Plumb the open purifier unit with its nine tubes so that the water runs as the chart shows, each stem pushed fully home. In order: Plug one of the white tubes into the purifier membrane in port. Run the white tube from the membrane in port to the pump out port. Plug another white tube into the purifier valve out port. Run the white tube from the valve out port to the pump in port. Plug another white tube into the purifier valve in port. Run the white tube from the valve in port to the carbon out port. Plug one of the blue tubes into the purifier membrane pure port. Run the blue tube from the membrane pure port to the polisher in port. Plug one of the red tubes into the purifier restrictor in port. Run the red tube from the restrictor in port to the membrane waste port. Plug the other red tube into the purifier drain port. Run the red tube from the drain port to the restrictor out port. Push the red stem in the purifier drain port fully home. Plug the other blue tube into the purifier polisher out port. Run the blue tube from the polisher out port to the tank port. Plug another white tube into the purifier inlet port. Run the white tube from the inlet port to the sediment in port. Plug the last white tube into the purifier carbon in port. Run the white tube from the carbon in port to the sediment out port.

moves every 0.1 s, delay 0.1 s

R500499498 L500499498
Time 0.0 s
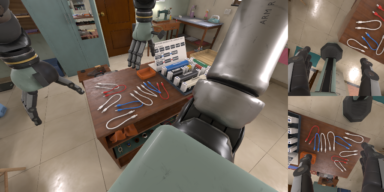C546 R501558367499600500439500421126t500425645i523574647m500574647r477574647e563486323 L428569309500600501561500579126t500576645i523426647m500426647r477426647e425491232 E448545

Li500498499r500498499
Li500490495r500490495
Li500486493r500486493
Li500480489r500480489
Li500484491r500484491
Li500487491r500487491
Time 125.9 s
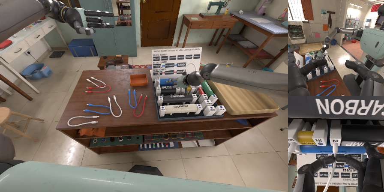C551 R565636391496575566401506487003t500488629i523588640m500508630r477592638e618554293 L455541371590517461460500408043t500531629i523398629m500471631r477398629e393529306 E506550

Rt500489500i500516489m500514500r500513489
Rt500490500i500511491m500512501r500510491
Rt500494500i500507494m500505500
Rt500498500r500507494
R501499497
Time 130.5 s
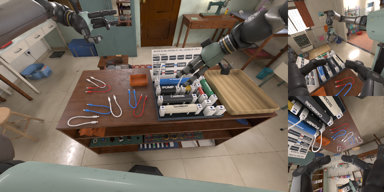C551 R549574348444579526450493414024t500478629i523602629m500520631r477603629e634530270 L461547372592521467461540417043t500531629i523398629m500471631r477398629e390532305 E506550

L510509497522501495500e498504499
L510510497523502496500e497503498
R500499499 L511510497524502496500e498504499
L511510496526503496500e497504498
L510511496528504497500e496503498
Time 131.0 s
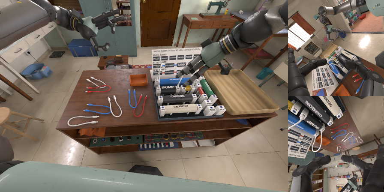C551 R549574348444579526450493414024t500478629i523602629m500520631r477603629e633530270 L467553371593528474463575445043t500531629i523398629m500471631r477398629e387534303 E506550

L510511495529504497500e496504497
L510511494530505498500e495504498
L509512494532506499500e495503497
L509512494533507499500e495503496
L508512494533507500500e494505496
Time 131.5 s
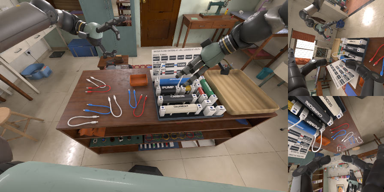C551 R549574348444579526450493414024t500478629i523602629m500520631r477603629e633530270 L472559370592536483462592494043t500531629i523398629m500471631r477398629e383536300 E506550

L507512493534508501500e496505496
L506512493534509502500e495505496
L505511493535510503500e494504495
L504511492536512504500e495502495
L503510492536512505500e495505495
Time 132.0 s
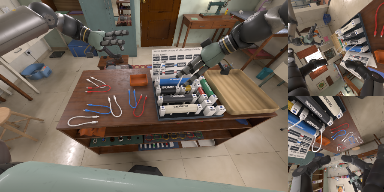C551 R549574348444579526450493414024t500478629i523602629m500520631r477603629e633530270 L475566367588548495463574557043t500531629i523398629m500471631r477398629e379538296 E506550

L502510493536513506500e494505495
L500510493535514508500e495504496
L500508493534514508500e495503495
L499508493534515509500e494502494
L497507493534515510500e496502494
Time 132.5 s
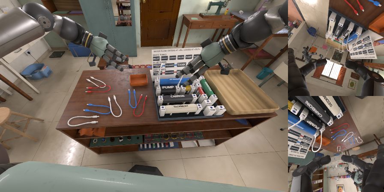C551 R549574348444579526450493414024t500478629i523602629m500520631r477603629e633530270 L475573364580560510481509598043t500531629i523398629m500471631r477398629e375541292 E506550

L496506493533515511500e495504494
L496506494532516512500e495504495
L495505494530516513500e497502496
L495504495529515513500e496503495
Re499497500 L494503495528515513500e496503495
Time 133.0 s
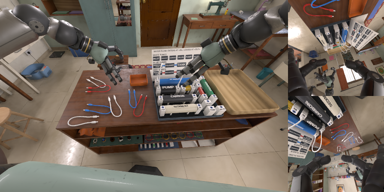C551 R549574349444579526450493414024t500478629i523602629m500520631r477603629e633530270 L473576362571566524511456589043t500531629i523398629m500471631r477398629e372542288 E506550

L494503495526515514500e496503496
L493501495525514514500e496502495
L494501495523513514500e497502496
L494500496521512513500e497503496
L494500497520512513500e497502496
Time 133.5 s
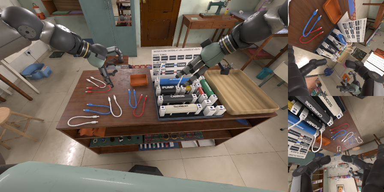C551 R549574349444579526450493414024t500478629i523602629m500520631r477603629e633529270 L469578360560569540549428549043t500531629i523398629m500471631r477398629e369544285 E506550

L494499497518511513500e499501498
L494498496516510512500e498500497
L495499496515509511500e498502497
L495498497513507510500
L496499498511506509500
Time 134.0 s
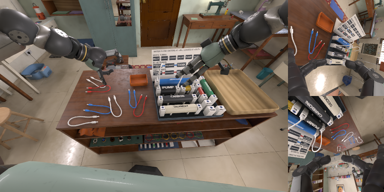C551 R549574349444579526450493414024t500478629i523602629m500520631r477603629e633529270 L466578359553568550570431519043t500531629i523398629m500471631r477398629e368545283 E506550

L496498498509506507500
L497499498507505506500
L498498498506503505500
L499499498504502503500
L499499498
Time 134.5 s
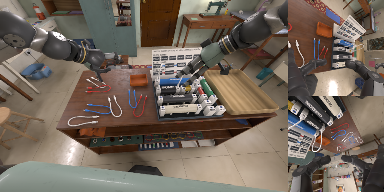C551 R549574349444579526450493414024t500478629i523602629m500520631r477603629e633529270 L464577359550567555579439502043t500531629i523398629m500471631r477398629e367545281 E506550

hold
hold
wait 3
L499499499
hold
hold
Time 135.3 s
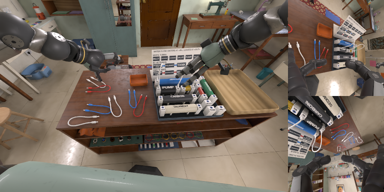C551 R549574349444579526450493414024t500478629i523602629m500520631r477603629e633529270 L463577359550567555579439502043t500531629i523398629m500471631r477398629e367545281 E506550

hold
B501495506
B502483521
L502499499500500501500 B505469539
B507459551
B508456553
